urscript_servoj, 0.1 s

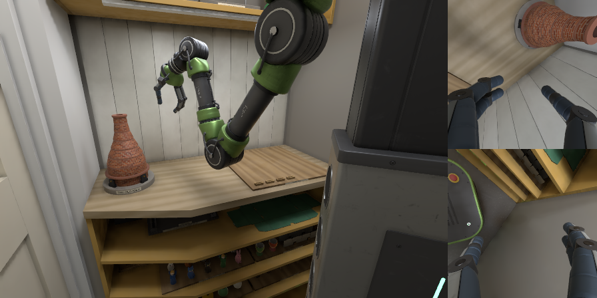R joints -25 -26 122 11 -105 27, 310 -108 738, 45 8 -89, 89 -4 45, 126, tips 0 -75 146, 12 74 147, -12 74 147. L joints 67 28 135 -16 -102 -162, 249 686 1144, 17 35 -92, -7 94 34, 62, tips 0 40 146, 12 -39 147, -12 -38 146. Torso joints 585. Base. Camera -437 160 1239, 87 37 -32, 39 -92 0
servoj([-0.4421, -0.4566, 2.1209, 0.1878, -1.8335, 0.4626]) # right
rq_move(0) # right
set_thumb([0.000, -0.075, 0.146]) # right
set_index([0.012, 0.074, 0.147]) # right
set_middle([-0.012, 0.074, 0.147]) # right
servoj([1.1690, 0.4803, 2.3510, -0.2754, -1.7815, -2.8345]) # left
rq_move(130) # left
set_thumb([0.000, 0.040, 0.146]) # left
set_index([0.012, -0.039, 0.147]) # left
set_middle([-0.012, -0.038, 0.146]) # left
set_torso([0.585])
set_base([0.000, 0.000, 0.0000])

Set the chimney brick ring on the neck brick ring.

servoj([1.1641, 0.4786, 2.3535, -0.2768, -1.7873, -2.8310]) # left
set_middle([-0.012, -0.039, 0.146]) # left
set_base([0.000, 0.000, -0.0005])
